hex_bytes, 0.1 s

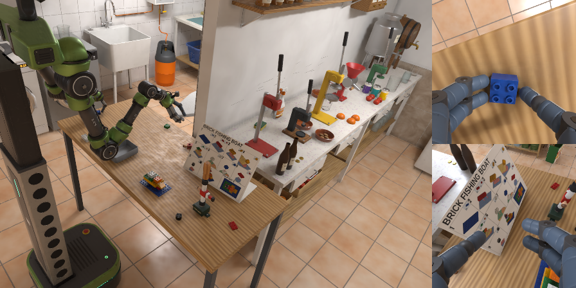R -75 870 1442, 70 70 -13, -20 2 -98, 43, tips 0 -30 145, 12 30 146, -12 30 146. L -708 1235 2004, -1 100 0, 93 1 37, 36, tips 0 27 146, 12 -26 147, -12 -26 147. Base. Camera 1259, 7 58 81, 99 -12 0

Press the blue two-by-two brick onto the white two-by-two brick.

800800800800800800A94800800800800800800800800800800800800800800800C7E8007E8800800818800800818800800800800
